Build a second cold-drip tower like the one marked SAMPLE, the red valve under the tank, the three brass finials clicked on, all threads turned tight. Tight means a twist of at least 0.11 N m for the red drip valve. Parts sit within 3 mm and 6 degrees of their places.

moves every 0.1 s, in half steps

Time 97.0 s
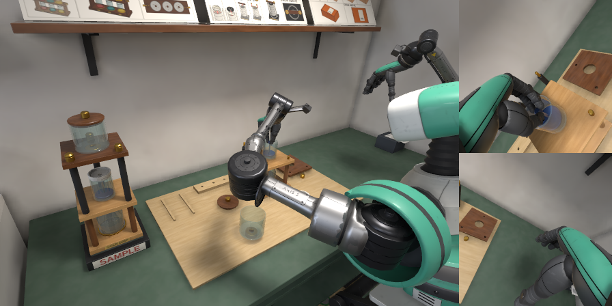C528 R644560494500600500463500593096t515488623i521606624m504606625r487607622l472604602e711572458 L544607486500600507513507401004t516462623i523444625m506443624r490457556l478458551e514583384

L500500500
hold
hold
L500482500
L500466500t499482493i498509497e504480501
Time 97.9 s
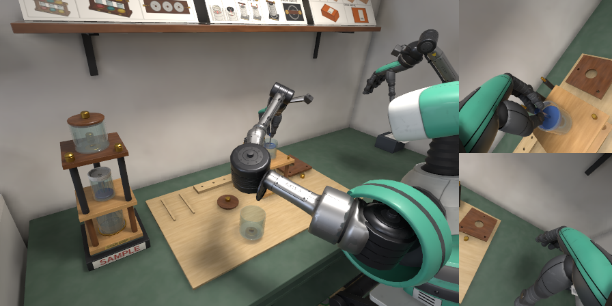C528 R644560494500600500463500593096t515488623i521606624m504606625r487607622l472604602e711572458 L544597486500600507513507401004t515462623i523444625m506443624r490457556l478458551e515579385

L500456500i499508497
L500460500t499484494m500511495
L501474498
L501488498502500501500
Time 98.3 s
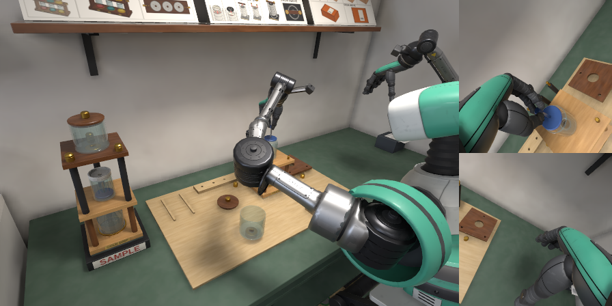C528 R644560494500600500463500593096t515488623i521606624m504606625r487607622l472604602e711572458 L544590486500600507513507401004t515462623i524444625m506442625r490457556l478458551e517575386

Li498506497
Lt499485495m499510495
L500500500
L499502502498500499500i498506498
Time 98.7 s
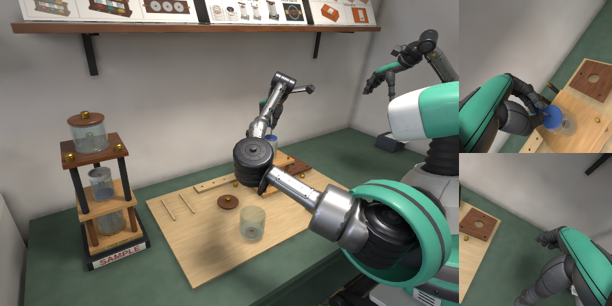C528 R644560494500600500463500593096t515488623i521606624m504606625r487607622l472604602e711572458 L544589486500600507512507401004t515462624i524444624m506442625r490457556l478458551e517575386

L499504502496500499500
L501508503496500499500
L502512501
L500520500498500499500
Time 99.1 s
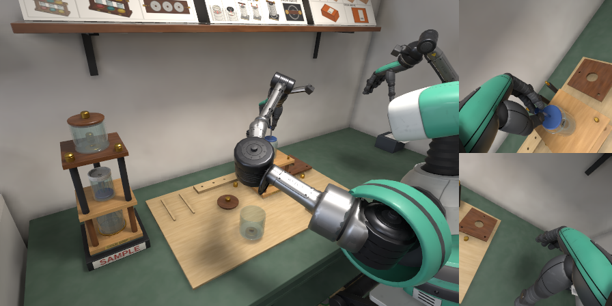C528 R644560494500600500463500593096t515488623i521606624m504606625r487607622l472604602e711572458 L544591487501600505512505401004t515462624i524444625m506442625r490457556l478458551e517576387

L498524499t499487495
L500530500
L500534500
L501538498i499506498e492512493
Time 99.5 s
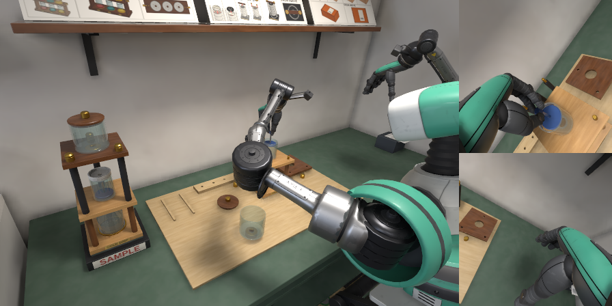C528 R644560494500600500463500593096t515488623i521606624m504606625r487607622l472604602e711572458 L544597487501600505512505401004t515462624i524444625m506442625r490457556l478458551e516579386

L501538498
L500536500
L500536500
L500528500
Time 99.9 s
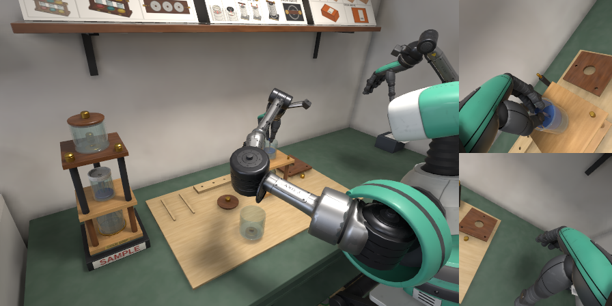C528 R644560494500600500463500593096t515488623i521606624m504606625r487607622l472604602e711572458 L544605487501600505512504401004t515462624i524444625m506442625r490457556l478458551e515582385

L501514498
hold
hold
hold
L501500498
